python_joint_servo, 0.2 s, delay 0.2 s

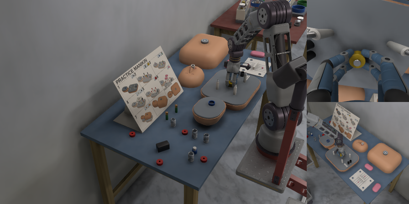R joints 42 20 119 1 39 -144, 659 -309 65, 3 -1 -100, -19 98 -1, 16, tips 20 -16 145, 18 16 145, -18 17 145, -18 -19 146. Torso joints 311. Base. Camera 129 1196 1108, 47 -65 -60, -83 -55 -5
arm.servo_j([0.733, 0.353, 2.080, 0.020, 0.685, -2.514])
arm.gripper.move(0.016)
arm.move_thumb(0.020, -0.016, 0.145)
arm.move_index(0.018, 0.016, 0.145)
arm.move_middle(-0.018, 0.017, 0.145)
arm.move_ring(-0.018, -0.019, 0.146)
torso.move(0.311)
base.move(0.000, 0.000, 0.000)

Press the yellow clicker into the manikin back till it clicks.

arm.servo_j([0.691, 0.250, 2.037, 0.013, 0.838, -2.439])
arm.gripper.move(0.042)
arm.move_thumb(0.018, -0.029, 0.147)
arm.move_index(0.018, 0.028, 0.147)
arm.move_middle(-0.018, 0.029, 0.147)
arm.move_ring(-0.018, -0.028, 0.147)
